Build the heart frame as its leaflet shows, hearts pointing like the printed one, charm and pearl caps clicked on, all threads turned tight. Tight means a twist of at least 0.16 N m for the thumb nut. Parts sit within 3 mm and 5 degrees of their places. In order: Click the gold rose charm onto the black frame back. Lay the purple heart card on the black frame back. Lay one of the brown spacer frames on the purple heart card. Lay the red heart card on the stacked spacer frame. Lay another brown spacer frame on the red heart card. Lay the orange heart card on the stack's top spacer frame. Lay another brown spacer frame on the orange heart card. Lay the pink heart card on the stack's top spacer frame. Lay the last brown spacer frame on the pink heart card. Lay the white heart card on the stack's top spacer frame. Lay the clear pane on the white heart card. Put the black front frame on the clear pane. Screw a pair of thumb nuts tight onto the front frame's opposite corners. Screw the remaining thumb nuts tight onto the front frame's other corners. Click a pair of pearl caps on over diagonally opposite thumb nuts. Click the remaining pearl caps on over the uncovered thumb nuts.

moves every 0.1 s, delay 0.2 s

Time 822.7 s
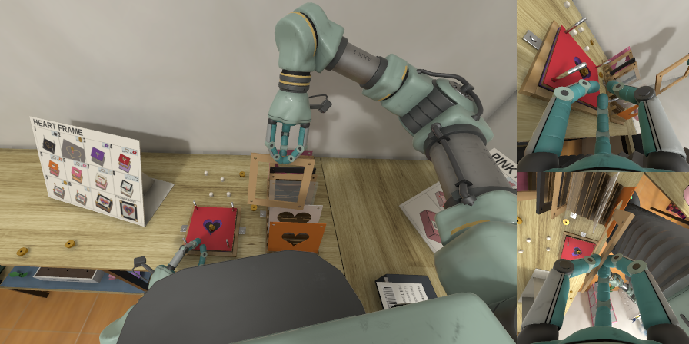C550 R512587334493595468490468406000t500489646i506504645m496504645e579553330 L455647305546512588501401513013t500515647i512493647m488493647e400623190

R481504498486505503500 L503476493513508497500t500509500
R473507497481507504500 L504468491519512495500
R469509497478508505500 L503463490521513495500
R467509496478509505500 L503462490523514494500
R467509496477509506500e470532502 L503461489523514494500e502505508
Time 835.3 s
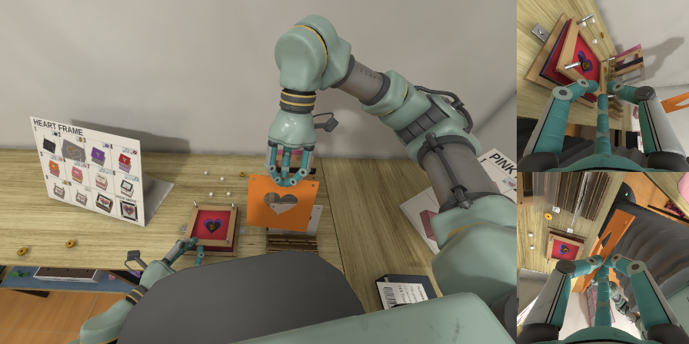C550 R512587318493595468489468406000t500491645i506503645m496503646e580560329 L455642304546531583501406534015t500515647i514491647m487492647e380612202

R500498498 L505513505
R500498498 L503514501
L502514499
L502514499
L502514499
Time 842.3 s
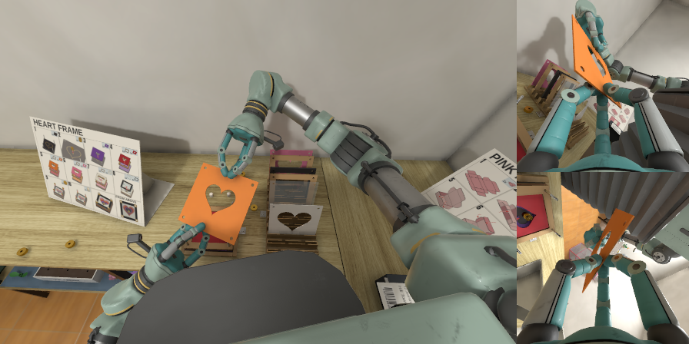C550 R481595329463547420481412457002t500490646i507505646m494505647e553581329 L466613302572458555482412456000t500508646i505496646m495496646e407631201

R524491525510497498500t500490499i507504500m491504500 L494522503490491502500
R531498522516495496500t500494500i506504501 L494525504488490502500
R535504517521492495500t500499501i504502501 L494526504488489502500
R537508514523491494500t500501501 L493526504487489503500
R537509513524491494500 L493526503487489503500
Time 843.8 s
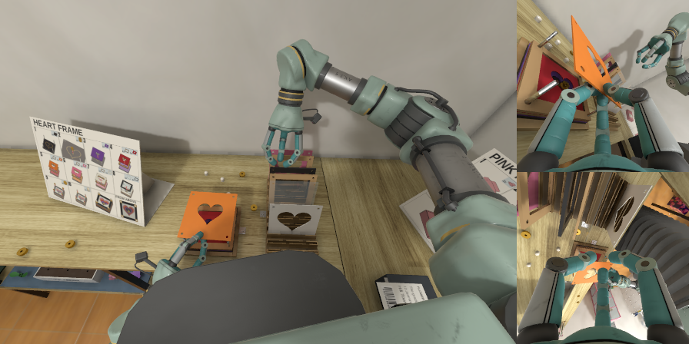C550 R515604348491593465488464407022t500480647i516509646m484509646e578561330 L457641308548493587499400493000t500508646i505496646m495496646e414630189

R523538507515494496500
R514534504
R507521502 L500499499
R502508500
hold
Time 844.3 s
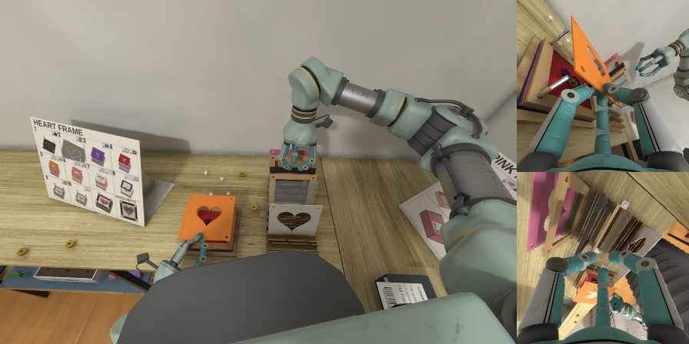C550 R526615353499599488495488401022t500480647i516509646m484509646e587564326 L457643308546497589500400497000t500508646i505496646m495496646e413629189

hold
hold
R500507498 L500502499499500499500
R500514497 L500506499499501498500
R500520497 L500508499
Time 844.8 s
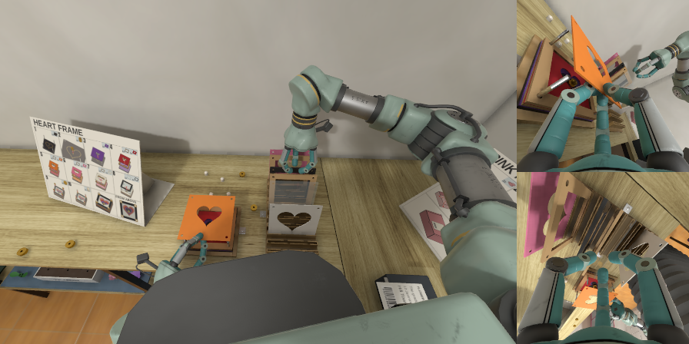C550 R527617353500599489496489401022t500480647i516509646m484509646e588565325 L457643308546497589500400497000t500508646i505496646m495496646e414629189

R500520497 L500509500
R500519497 L500510499
R500517497e500516496 L500510499
R500512497 L500508499
hold
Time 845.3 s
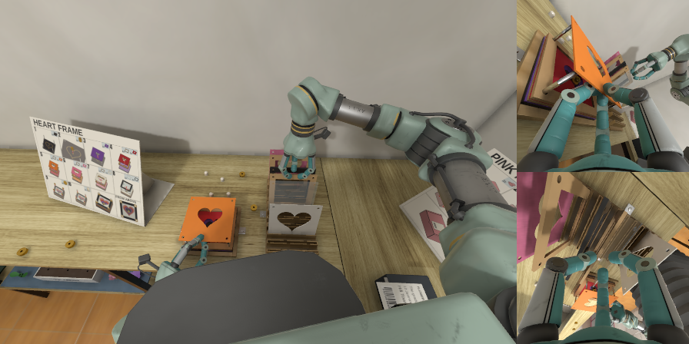C550 R527624352500599489496489401022t500480647i516509646m484509646e588569324 L457646308547497588498400498000t500508646i505496646m495496646e415630189

hold
hold
hold
Rt500505500i497498500m503498500 L500503499497500500500t500482489i479513483m522513483
Ri496498500 L500508499494500501500t500494497i492505495m508505495
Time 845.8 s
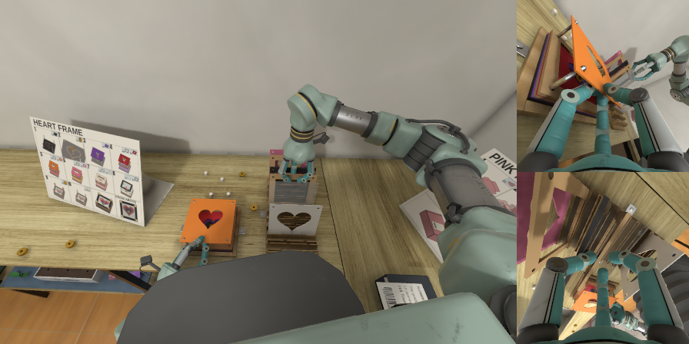C550 R527627352500599489496489401022t500480647i516509646m484509646e588572324 L457649308547497588498400498000t500508646i505496646m495496646e417631190

Rt500505500i496498500m504498500 L500511499491500502500t500501500i501500500m499500500
Rt500505500i496498500m504498500 L499512498491499502500t500502500i502499500m498499500
Rt500505500i496498500m504498500 L496509491t500502500i502499500m498499500
Rt500505500i496498500m504498500 L492505483t500503499i503498499m497498499
Rt500500499i500499500m504497500 L489501476t500503499
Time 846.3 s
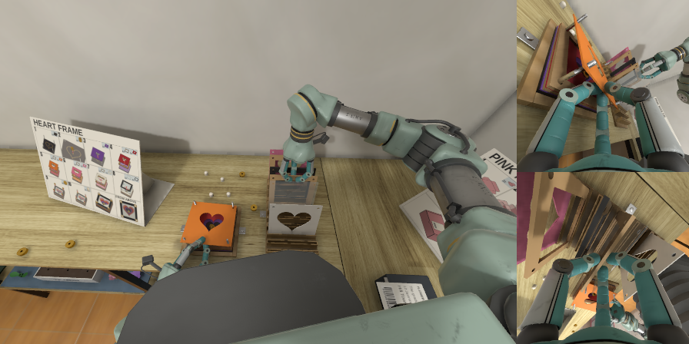C550 R527627352500599489496489401011t500487647i512507647m488507646e588572324 L456652308546506588500400506003t500511647i508495646m493495646e412629191

Rm504497500 L488498474499500500500m498499500
Ri501500499m505496499 L490494480496500500500t500501500i502499501m497499501
R500496500t500507497i493496496m506496496 L493488487492500500500i502499501m497499501
R500480503t500516492i482490489m516490488 L499481498489500501500
R499462506t500524486i474485480m524485479 L504478507488500501500
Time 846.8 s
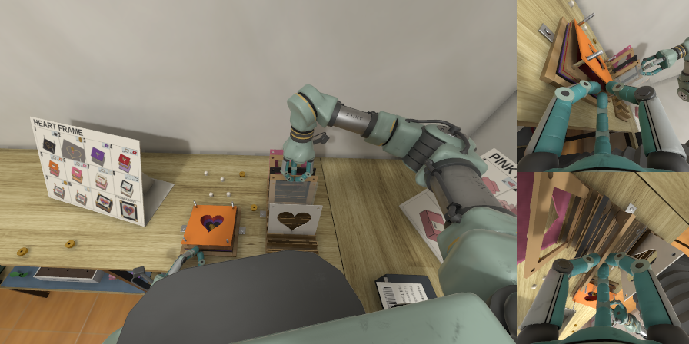C550 R527627352500599489496489401007t500486647i511506646m493505647e588572324 L453653301546509588500401510010t500514646i511493646m490493646e410626184

R497446507t500525485i474484478m525484477 L512481519i501500500m499500500
R496438505t500524485i475484479 L518489525
R495435504m524484478 L518501522
R495435502 L514510514499500500500
R494435501 L508517505
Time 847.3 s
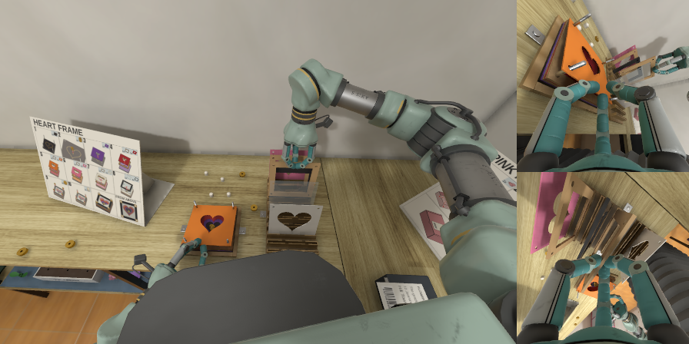C550 R526612354500599490496490401000t500490646i506505644m496505645e587564326 L456647306546519587501402521012t500514646i512493646m488493646e392620195

R492438499499500501500 L504517501
R485449495494502502500 L501514500
R477463490488504503500 L499506499501500500500
R472480486482506504500 L493489493506500500500
R471493484481507504500 L487476488510500500500
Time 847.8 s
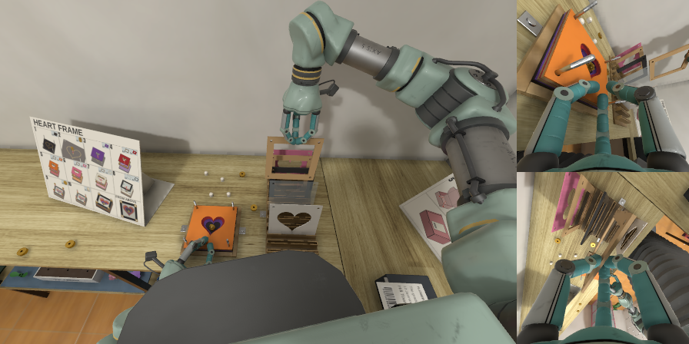C550 R522589354498599487495487401000t500490646i506505644m496505645e584548328 L459652308546520587501402522012t500514646i512494646m488493646e395624199

R479499487485506503500 L487475487510500500500
hold
L497491495
R499499498499500501500
hold
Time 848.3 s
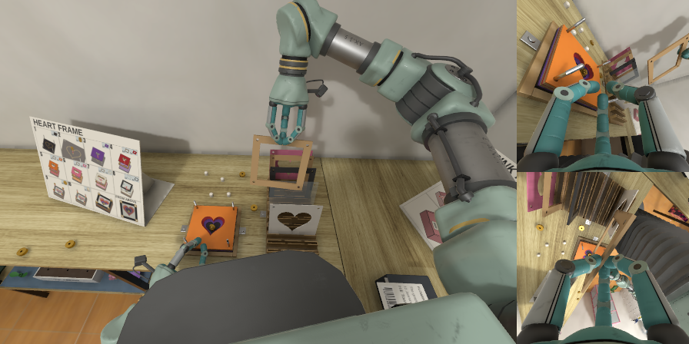C550 R514586349493595469489468406000t500490646i506505644m496505645e576547331 L455646305546512588501401513012t500514646i512493646m488493646e400623191

hold
R490502493494503502500 L501488496507504498500t500505500i505497500m495498500
R480504487487505503500e483518504 L502478493514509497500t500510500i509495500m491495500e517505491
R472507481481507505500 L503469490519512495500e521507490
R468508480478508505500 L502465489522513495500e517507496
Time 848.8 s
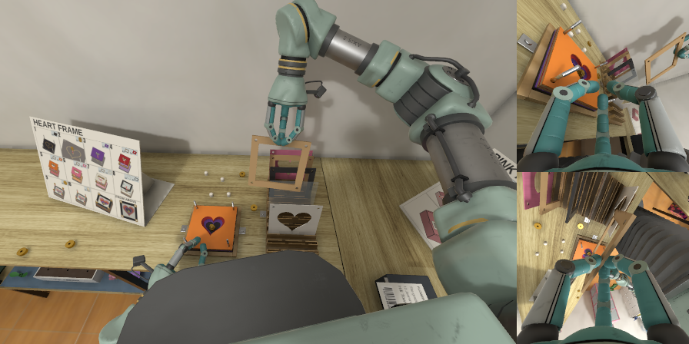C550 R512587349491594466488465407000t500490646i506505644m496505645e575548331 L455644305547509588500400510017t500517646i514492646m486492646e401623190

R467509479477508505500 L503463489523514494500e514508501
R466509479477508506500 L503462489523514494500
R467509478477508506500 L503462489523514494500
R467509478477509506500 L504462489523514494500
R467509478477509506500 L504463489523514495500
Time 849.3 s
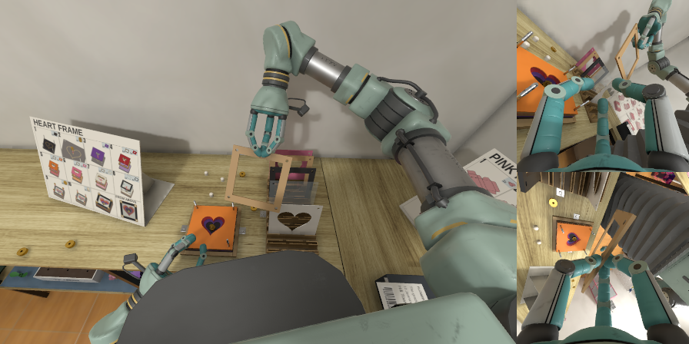C550 R500590341481579442483440422000t500490646i506505644m496505645e566558333 L457631301562482577493402482032t500524646i521488646m479488646e407626188

R467509478477509506500 L504464490522513495500
R467509478477508505500 L503473492516510496500
R469509479477508505500
R477506484483506504500 L501492497505503499500
L501497498
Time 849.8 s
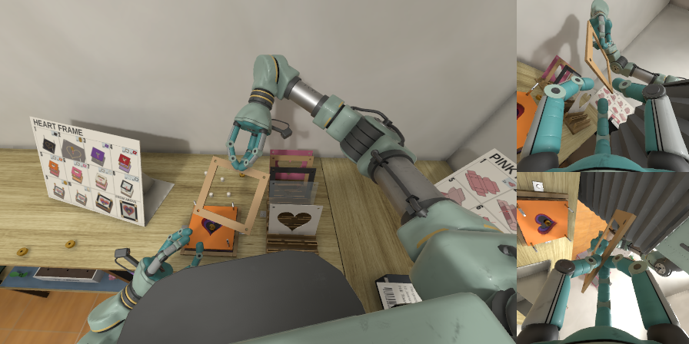C550 R486593332468557424480418446000t500490646i506505644m496505645e557573331 L458618297571459558482411459033t500524646i521488646m479488646e407628193

hold
hold
R501499498
hold
L502498500t500497500i497502500m503502500
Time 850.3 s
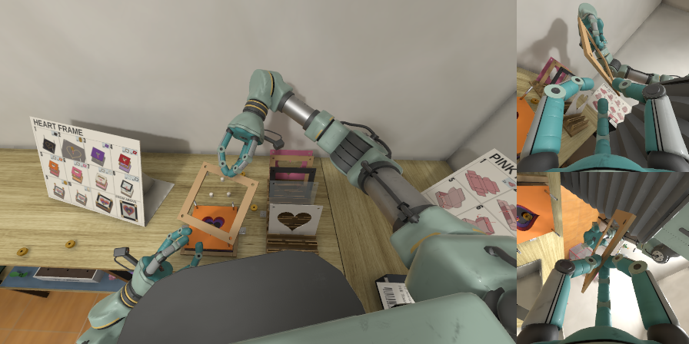C550 R481595329463547420481412457000t500490646i506505644m496505645e553581329 L459617296571457555481412457033t500524646i521488646m479488646e407629195

L508492506499500501500t500496500m504502500
L515486511499501503500i496502500m504502500
L519483515t500496500i496502500m504503500
L519483514499500503500t500496500i496502500m504503500
L515489510i496502500m504503500
Lt500496500i496502500m505502500
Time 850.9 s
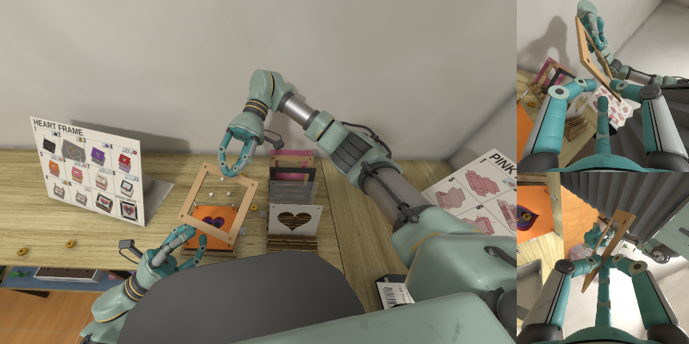C550 R481595329463547420481412457000t500490646i506505644m496505645e553581329 L462613300573459555482411458022t500519646i516491646m484491647e407630198

L504496501500500500500t500496500i496502500m505502500
Li496502500m505502500
Lt500496500i496502500m505503500
Lt500496500i496502500m505503499
Lt500501500i496503500m501501499
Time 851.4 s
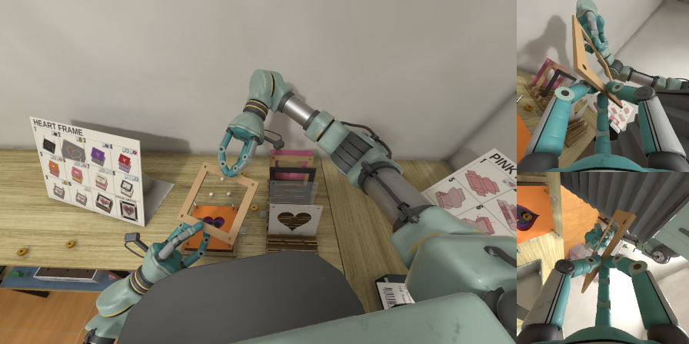C550 R481595329463547420481412457000t500490646i506505644m496505645e553581329 L465611302573460556483411458010t500514646i511493646m490494647e407630200

L501499499i496503500
Li495504500m499501500
Lt500495498i495504496m505504497
Lt500486493i484510488m516510489
Lt500478487i476515478m526515479
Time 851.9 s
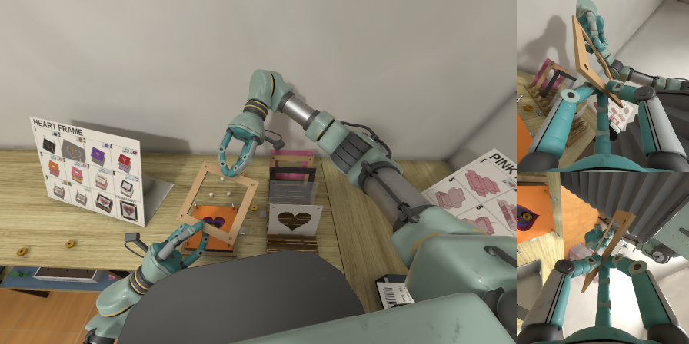C550 R481595329463547420481412457000t500490646i506505644m496505645e553581329 L465611302573460556483411458006t500515647i506496648m491495647e407630200

Rt500518490i481487486m519487485 Lt500476486i474516476m527516477
R500500499t500506497i493495496m507495496 L500500499m526515478
R500501499t500499500i501500500m499500500 L500501499i475515477
R499503500t500498500i502501500m498501500 L499503500
R500503502t500497499i503501499m498501499 L499506500499500500500
R506497513501500500500t500497499i503502499m497502499 L497512502496497501500
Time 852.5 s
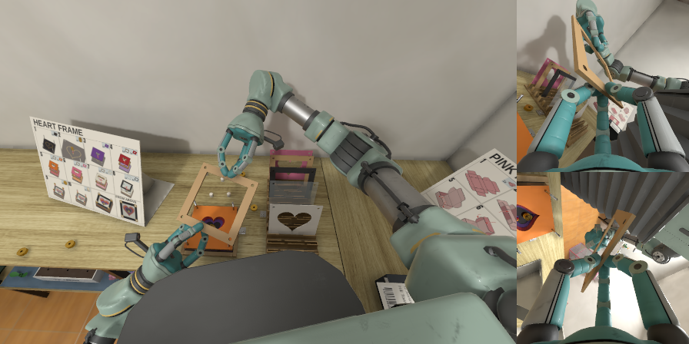C550 R481595329463547420481412457004t500488647i507506645m494506646e553581329 L465612302573460556483411458000t500511645i504496645m494496645e407631200

R515491525504499499500t500494500i506503501m492503501 L495518503493494501500
R524492534510497498500i506503502 L494524503490491502500
R531498537516494496500i505502502m493502502 L494527503489489502500
R536504538520492495500i504501501 L494527504489489503500
R538507538523492495500 L494527504488489503500
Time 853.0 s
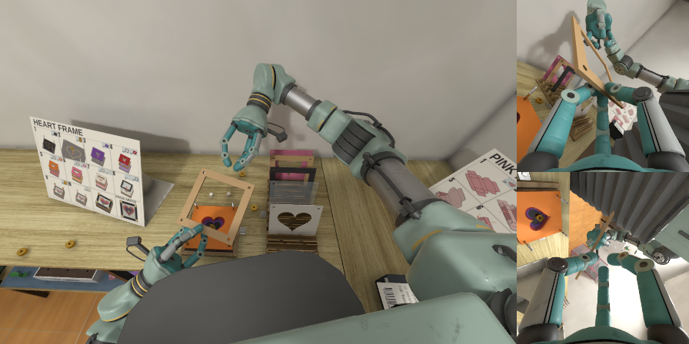C550 R485594337465551422480414452018t500481646i514509646m487509646e553574331 L463618303570465563486408464000t500511645i504496645m494496645e408630198

R539509537524491494500 L493527504488489502500
R538510537524491494500m499500500 L493528504488489502500
R538510537524491494500 L493528504488489502500e506499491
R538510536524491494500 L493528504488489503500e505499492
R538510536525491494500 L494527504489489502500e505500494
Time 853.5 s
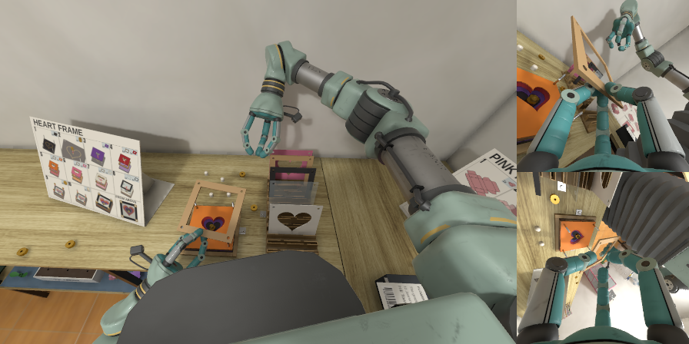C550 R500599352478574437482433428022t500481646i517510646m484510647e556559334 L460629305561478576493403477000t500511645i504496645m494496645e412630192

R538511536525491494500 L494526504489489502500e506500495
R538511536525491494500 L495524504490490502500e506501497
R538511536524492494500 L495521503491492502500
R538511536524492494500 L496515502494494502500
R537514535523492495500e521508496
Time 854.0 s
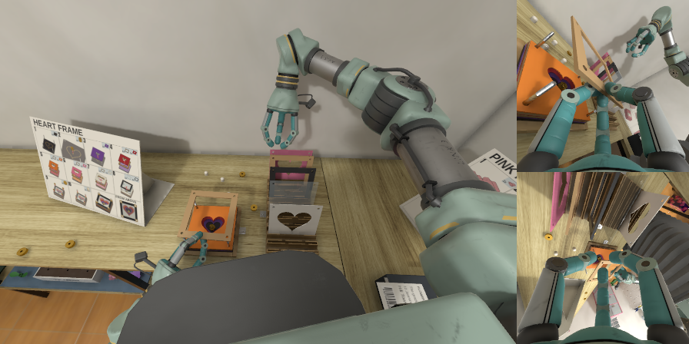C550 R514604367490592462488461409022t500481646i517510646m483510647e562553334 L457640308550492586498400491000t500511645i504496645m494496645e414630189

R530526529520493496500e518519496
R523538522516494497500e514527496
R514534513
R507522506
hold
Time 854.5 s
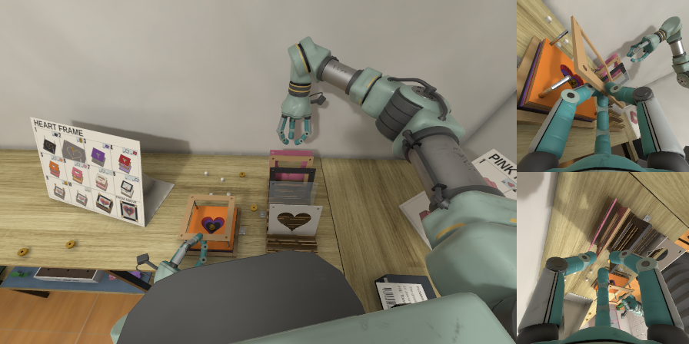C550 R526614380498599487495487401022t500481646i517510646m483510647e570557332 L456644308546496589500400495000t500511645i504496645m494496645e415630189

hold
hold
hold
R501506498m501499500 L500502499499500500500
R501514498t500504499i495497498m505497498 L500505499498500500500
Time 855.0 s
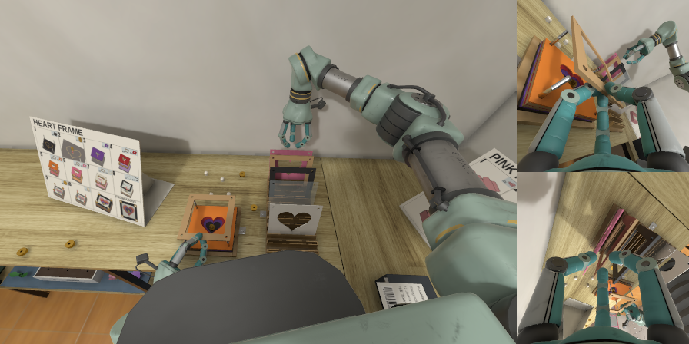C550 R528617381499599490496490401022t500481646i517510646m483510647e572560331 L456643308546496589500400495000t500511645i504496645m494496645e415630189

R501519497t500502500i498499500m501499500 L500508499
R501520497t500504499i495497498m506497498 L500509499
R500519497t500500501i501501501m499501501 L500510499
R500517497 L500510499
R500512497i502501501 L500508499
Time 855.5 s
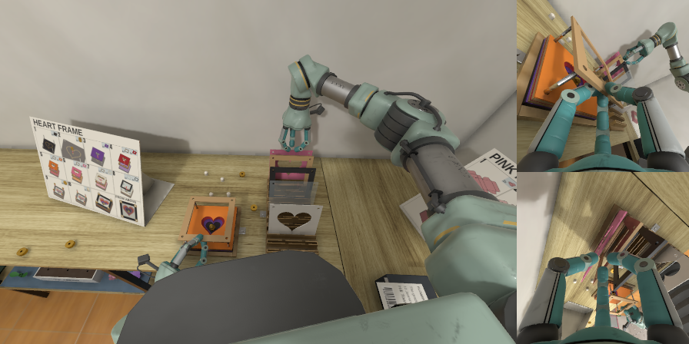C550 R528623381499599489496489401014t500484646i513508645m487507646e572563331 L456646308546497589500400497000t500511645i504496645m494496645e415630189

Rt500499500
hold
hold
hold
Rt500504500i497498500m504498500 L500503499496500500500t500483491i480512484m520512485
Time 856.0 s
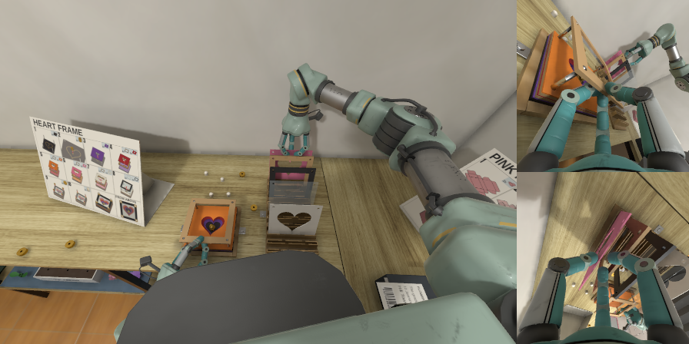C550 R528627380499599490496490401018t500482647i515509646m485509647e572566331 L456649308546497589500400497000t500511645i504496645m494496645e417631189

Rt500505500i496498500m505497500 L500506499493500500500t500494497i493505495m507504495
Rt500505500 L500509499491500500500t500501500i501500500m499500500
Rt500505500i496498500m505497499 L500510497491500500500t500502500i502499500m498499500
Rt500505500i496498500m505497500 L496508490493500500500t500502500i502499500m498499500
Rt500505500i496498500m505497500 L492504483t500501499
Rt500500499i496497500m500500499 L489501476
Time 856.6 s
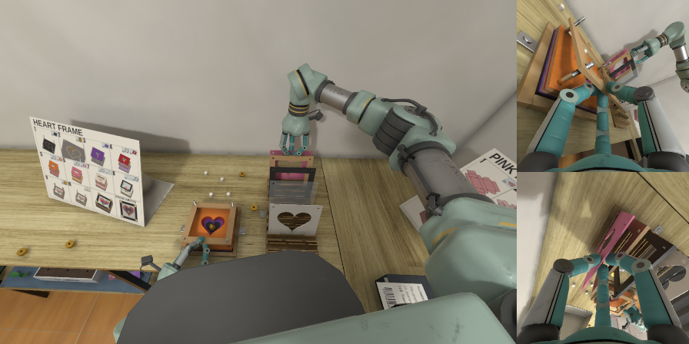C550 R528627380499599490496490401008t500488647i511506646m490506647e572566330 L456651308546504589500400505005t500514646i506495646m493495645e412629190

Ri496497500m499500499 L488499475499500500500
Rt500500499i495496499 L490494480496500501500t500499500i503499500m498499500
R500496500t500511495i489493493m513492493 L493488487493500501500i504498501m497499501
R500480503t500521490i480488484m524486484 L499481498490500500500t500500501i505498501m496498501
R499461505t500526484i473484475m530482475 L505477507489500500500
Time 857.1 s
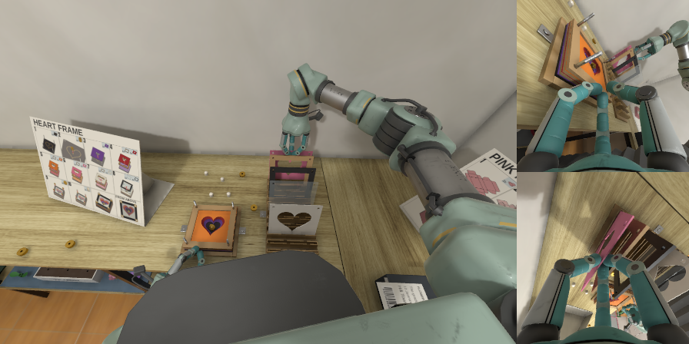C550 R528627380499599490496490401004t500488647i506504647m491505647e572566331 L453653301546509588500400510007t500515645i508494646m491494645e410625184

R497445506 L512481519491500500500m498499501
R496439505501500499500 L518489525
R495436504 L517501522i501500500
R494435502 L514510513
R494435501499500500500 L508515505
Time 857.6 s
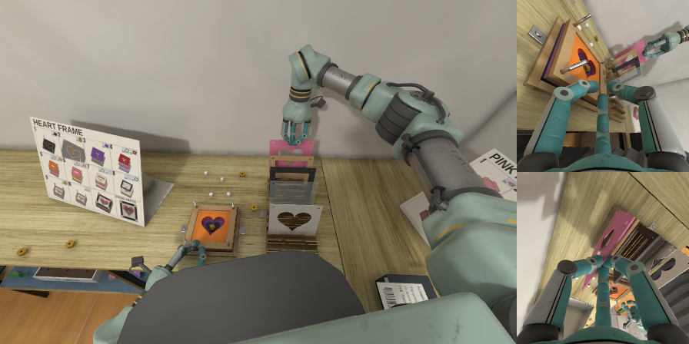C550 R527614382499599490496490401000t500492646i505504646m495504646e571557332 L455646304546519587500402521014t500515646i513492647m487492646e391619195

R492437498498501500500 L505515501
R485448488493502502500 L501512500
R476463477488504503500 L500505499501500500500
R471481468483506504500 L493490493506500500500
R471493465481507504500 L487478488510500500500i501497501
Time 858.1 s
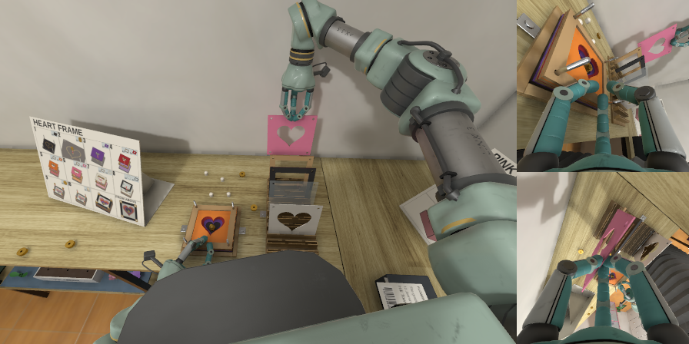C550 R524591382499599488495488401000t500492646i505504646m495504646e566541333 L459651308546520586501402522014t500515646i513493647m487492647e394623199

R479499472485505503500 L487477487510500500500
R488500482491503502500
hold
hold
hold
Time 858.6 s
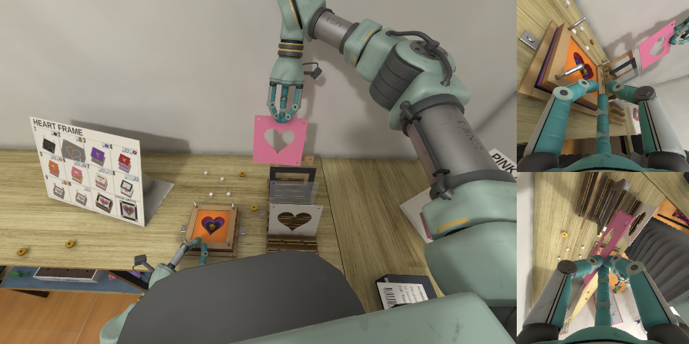C550 R515586372493595469490469406000t500492646i505504646m495504646e561539333 L455646305546512588501401514014t500515646i513492647m487492647e399623191

hold
R490502485493503502500 L501488496507504498500t500504500i503498500m496498500
R480505472487505503500e494517501 L503478493514508496500t500510500i508496500m492495500
R471508461481507505500e491525503 L503469490519511495500
R468508457478508505500e489531503 L504465489522513495500
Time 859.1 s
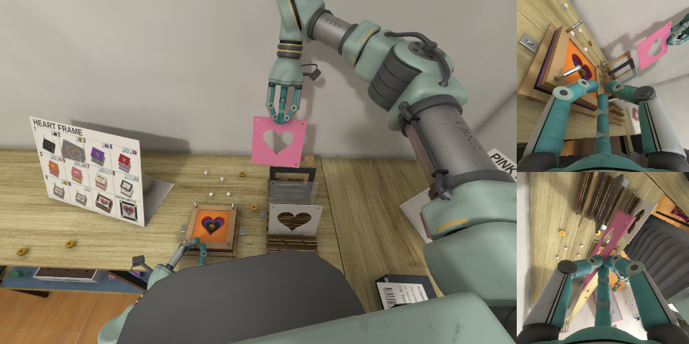C550 R514587370492594467489467406000t500492646i505504646m495504646e560540333 L455645305547510588500401511016t500516646i514492647m487492647e400623190

R467509456477508506500e490533502 L503464489523514495500e515508499
R466509455477508506500 L504463489523514495500e511509508
R466509455477508506500 L503463490523514494500e506509513
R466509454476508505500 L504463490523514494500
R467509454476509505500 L504463490523514494500
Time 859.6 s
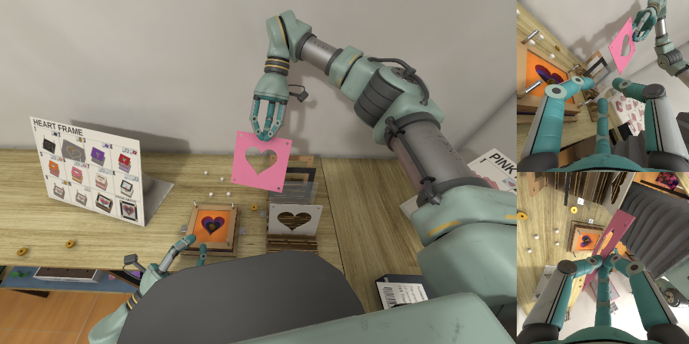C550 R501590355482582445483442420000t500492646i505504646m495504646e558551334 L457632301560485578494401485033t500525646i521488647m479488647e409626187

R467509454476509505500 L504464490522513495500
R467509454477509506500 L503473492517510496500
R468509457478508506500
R477506468483506505500
R487503481
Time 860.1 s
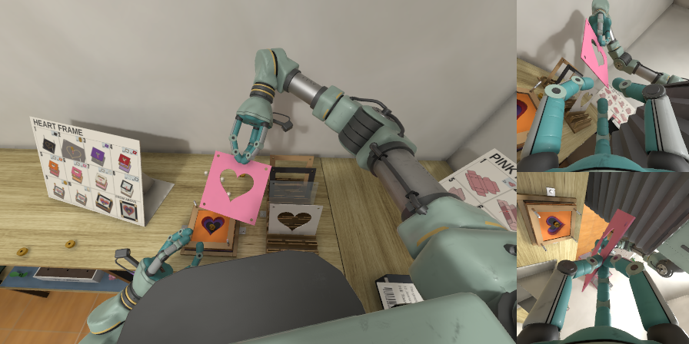C550 R488593337470560426480420444000t500492646i505504646m495504646e555570332 L458618297570460559483410460033t500525646i521488647m479488647e409629193

R496500491
hold
hold
hold
hold
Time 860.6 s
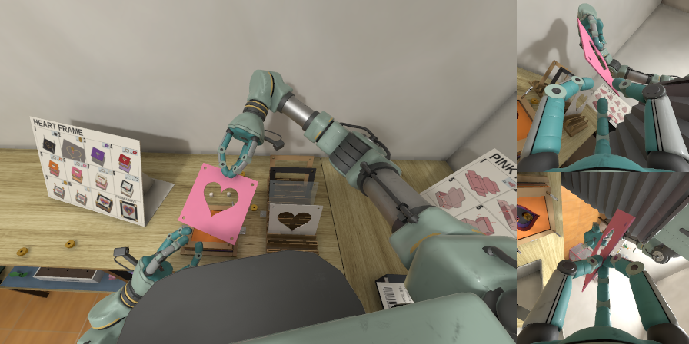C550 R481595329463547420481412457000t500492646i505504646m495504646e553581329 L458616296571457555480412457033t500525646i521488647m479488647e409630195

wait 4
L510494505499499501500t500495500i495503500m504503500
L518488510498499502500
L522484513i495503500m504503500
L521484512499499501500t500495500i495503500m505503500
L515488509i495503500m505503500
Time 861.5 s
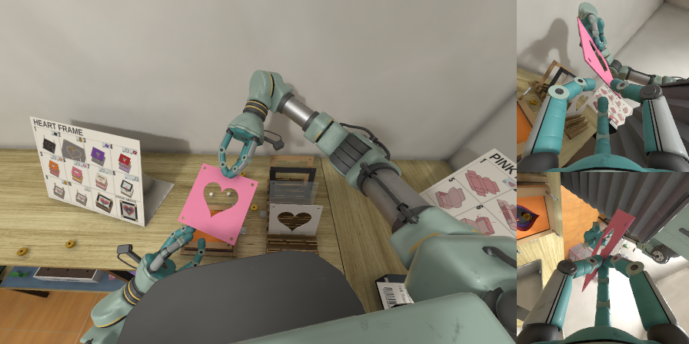C550 R481595329463547420481412457000t500492646i505504646m495504646e553582329 L461615298571458556481411458025t500521646i518490647m482490647e410630195

Lt500496500i495503499m505503499
Lt500495500i494503499m505503499
Li495503500m505503500
R501499498 Lt500495500i496502500
Lt500495500i495502500m504502500
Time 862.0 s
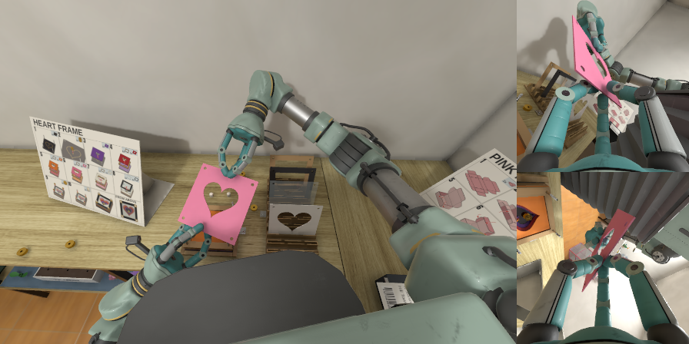C550 R481595329463547420481412457000t500492646i505504646m495504646e553581329 L466612301571459557482411458010t500514646i510494647m489494646e411632198

Lt500495500i495503500m505503500
Lt500499499i499501499m501501499
Lt500491495i488508492m512507492
Lt500482489i478514482m522513483
Lt500476484i472517475m527516476
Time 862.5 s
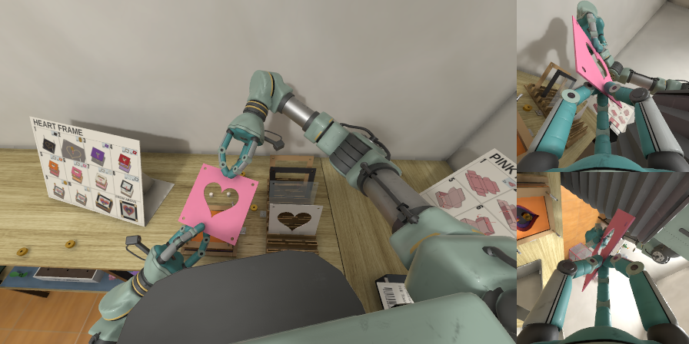C550 R482595329463547420481412457000t500492646i505504646m495504646e553582329 L466612301571459557482411458003t500511647i507495647m492495647e411632198

Lt500478485m527516477
Rt500518489i479487483m522487483 Lt500478486
R501499499t500506497i492495495m508495495 L500500499
R500501499t500499500i501500500m499500500 L500501499
R500502500t500498500i501501500m498501500 L499503499
R500503502t500497500i502501500m497501500 L499506500499499500500t500478486
R507497513502500499500t500497499i503502499m497502499 L497512501496497501500
R515491525504499499500t500491499i509504499m492504500 L495518503493494502500
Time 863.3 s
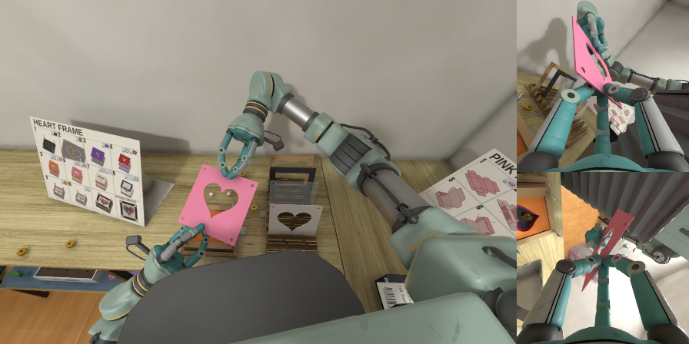C550 R481596329463547420481412457002t500489647i507505647m493505646e553582329 L466612301571459557482411458000t500508645i505496646m495496645e411632198

R524491532510497498500t500492500i508504500 L494523504490492503500
R531497534516494496500t500495501i507503501m493503501 L493526504488490503500
R536504533521493495500 L493527504488490503500
R538507532523492494500 L493527504488490503500
R538509531524491494500 L493527505488490502500
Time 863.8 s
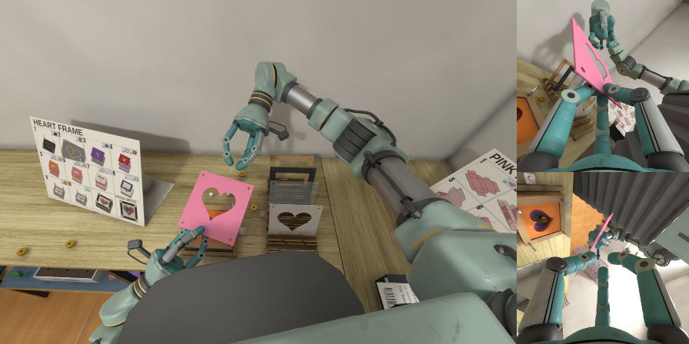C550 R487595338466553422480415450020t500480647i515509646m485509646e554572332 L464619303568466565487407465000t500508645i505496646m495496645e412631195

R538510531524491494500 L493527505488489502500
R538510530524491494500 L493527505487489502500
R538510530524491494500 L493526505487489503500
R538510529524491494500e518490499 L493526505488490503500
R538510530524491494500e520492498 L493525504489490503500e497498497
